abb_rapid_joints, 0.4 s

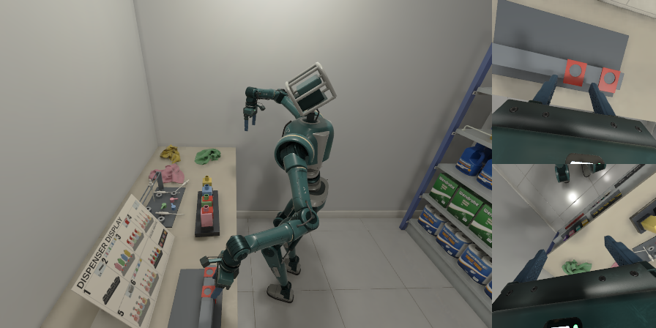R joints 112 34 -86 104 -68 101 -107, 401 -113 358, 0 0 -100, 0 100 0, 110. L joints -44 50 70 75 -112 79 -27, 163 758 96, 33 16 -93, 43 -90 0, 60. Torso joints 441. Base. Camera -108 1182 883, 33 -80 -50, -92 -40 4
T_ROB_R: MoveAbsJ [112.5,34.3,-85.9,104.1,-67.5,101.2,-107.1], vmax, fine, tool0;
T_ROB_R: g_MoveTo 110.0;
T_ROB_L: MoveAbsJ [-43.9,49.6,69.6,74.9,-112.2,78.9,-27.1], vmax, fine, tool0;
T_ROB_L: g_MoveTo 60.4;
Set_torso [441.2];
Set_base [0.0,0.0,0.0];

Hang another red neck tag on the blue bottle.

T_ROB_L: MoveAbsJ [-42.3,48.5,66.2,73.1,-112.6,75.5,-28.4], vmax, fine, tool0;
Set_base [-0.1,0.2,0.0];
